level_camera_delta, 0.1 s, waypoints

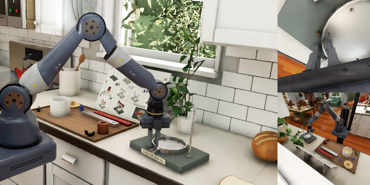R 90 488 1130, 1 100 0, 97 0 22, 16. Base. Camera 539, 2 24 97, 100 -7 0

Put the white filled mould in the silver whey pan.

R490480490500502500538 B500500500
